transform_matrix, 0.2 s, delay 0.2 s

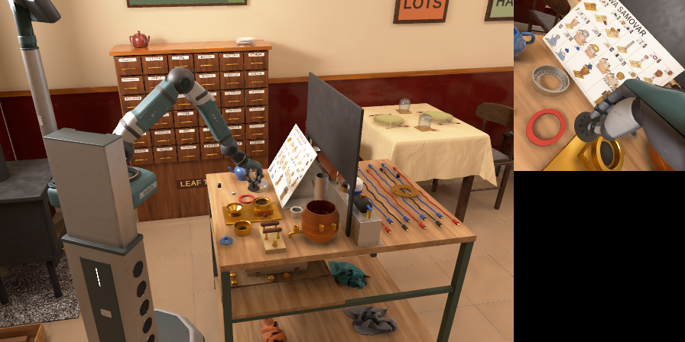R 499 -359 120, 6 1 -100, 71 -70 3, 4, tips 15 37 124, 21 56 125, 4 57 125. Base. Camera -1069 -942 974, 85 31 -43, 33 -94 -1
matrix: 0.699 0.713 0.056 0.499 0.714 -0.700 0.011 -0.359 0.048 0.032 -0.998 0.120; gripper: 0.004; thumb: 0.015 0.037 0.124; index: 0.021 0.056 0.125; middle: 0.004 0.057 0.125
base: 0.000 0.000 0.000

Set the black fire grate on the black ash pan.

matrix: 0.798 0.598 0.074 0.446 0.600 -0.800 0.004 -0.413 0.061 0.041 -0.997 0.121; gripper: 0.000; thumb: 0.017 0.046 0.121; index: 0.020 0.048 0.122; middle: 0.004 0.054 0.124
